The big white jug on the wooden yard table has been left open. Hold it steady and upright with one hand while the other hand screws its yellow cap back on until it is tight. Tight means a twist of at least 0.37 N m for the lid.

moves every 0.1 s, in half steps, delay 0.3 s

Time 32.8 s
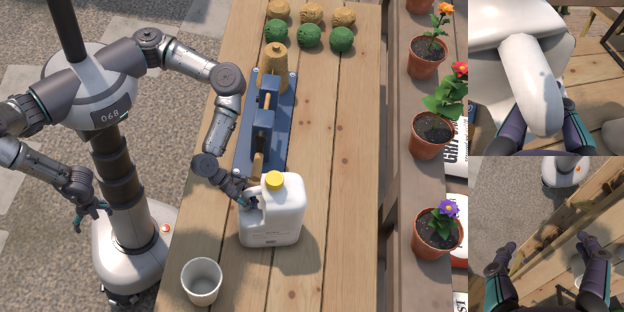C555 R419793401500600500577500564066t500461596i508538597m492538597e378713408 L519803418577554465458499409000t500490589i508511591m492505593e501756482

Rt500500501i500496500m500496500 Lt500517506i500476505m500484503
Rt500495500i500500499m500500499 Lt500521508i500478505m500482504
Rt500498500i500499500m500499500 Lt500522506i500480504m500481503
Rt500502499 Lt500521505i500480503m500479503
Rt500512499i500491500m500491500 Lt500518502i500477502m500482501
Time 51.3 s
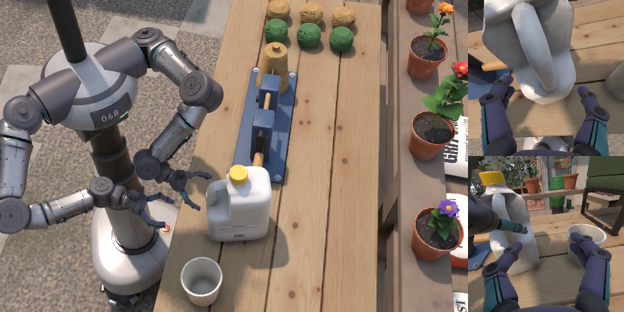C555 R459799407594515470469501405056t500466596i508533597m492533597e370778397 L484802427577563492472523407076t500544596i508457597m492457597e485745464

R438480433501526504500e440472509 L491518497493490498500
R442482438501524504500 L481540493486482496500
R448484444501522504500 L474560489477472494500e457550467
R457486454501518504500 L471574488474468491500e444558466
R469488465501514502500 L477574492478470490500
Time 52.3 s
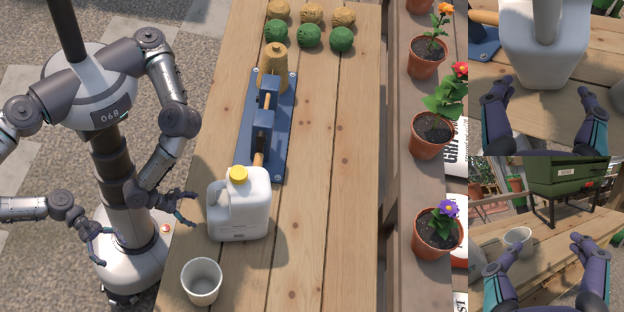C555 R434791380577521439438500422056t500466596i508533597m492533597e348765401 L477825425584554505505501400076t500544596i508457597m492457597e470766456

L500500500
hold
L501500502
L511502503
L524504503502500499500
L532504503
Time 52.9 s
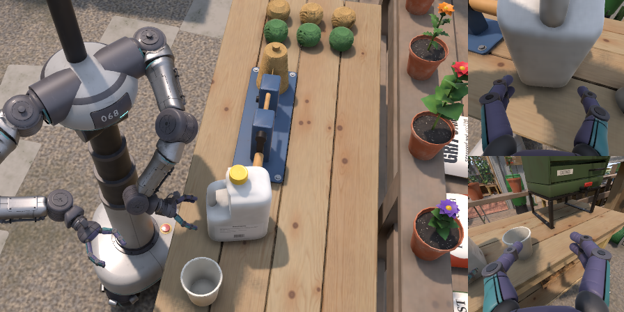C555 R434791380577521439438500422056t500466596i508533597m492533597e348765401 L477827425585553506508499400076t500544596i508457597m492457597e469769456

L536504502
L538502501
L539502499501498502500
L548500498500496500500i500503501
L558500499499496498500i500507502
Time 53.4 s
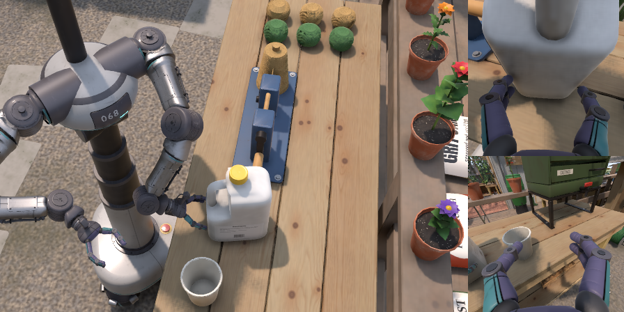C555 R434791380577521439438500422056t500466596i508533597m492533597e348765401 L485828426584553507508500400077t500544596i508454596m492457597e473769458

L566498499500496500500t500498501i500513505
R502500499 L570498498502496499500t500496501i500515507
L573498499501498498500t500491502i500521508m500514504
R502500499 L573498501501498498500t500490502i500522509m500516505
L575496507500496500500m500517505
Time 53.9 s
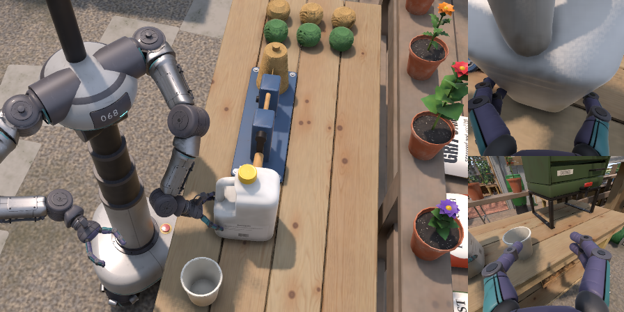C555 R433791380577521439438500421056t500466596i508533597m492533597e348765401 L498829426583554512514500401083t500547595i508440590m492448594e477769460

L576498511500496500500t500488503i500520508m500515504
L577498515t500485504i500517507m500512504
L576498517501498498500i500515506m500509503
L575498521
L574498526
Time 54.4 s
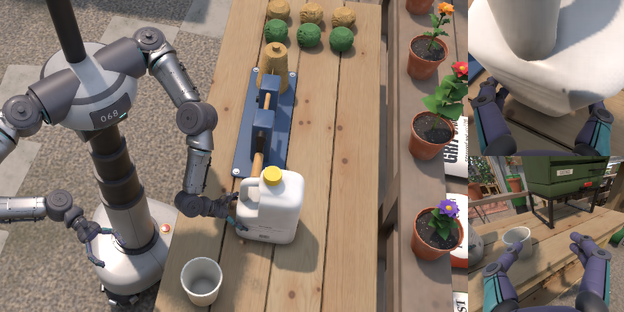C555 R433791380577521439438500422056t500466596i508533597m492533597e348765401 L514829427583554514517501401083t500552593i508444592m492452595e483769463

L575496528
L576498530t500481505i500513505
L572498533499500498500
L568498534
L570498538498500499500t500480505i500511504m500506502
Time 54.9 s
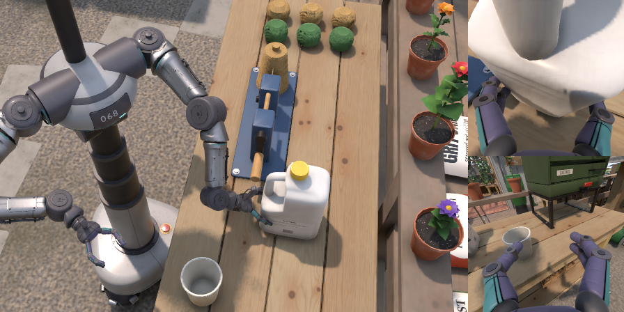C555 R434791380577521439438500422056t500466596i508533597m492533597e348765401 L531829433583553514516501401083t500553593i508445593m492453596e489770468

L570498540498502499500
L568498540
L566498541499500498500i500509503m500505501
L564496541499500498500
L560496541
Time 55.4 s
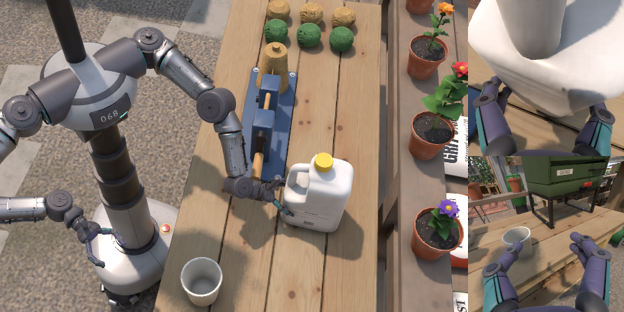C555 R433791380577521439438500422056t500466596i508533597m492533597e348765401 L547829440584553510512501401083t500553593i508447594m492455597e495769475

L554498536499498498500t500480505i500508503
L545498533
L538496528498498501500t500484504i500512504m500505501
L530494523t500484505m500504501
L506482515
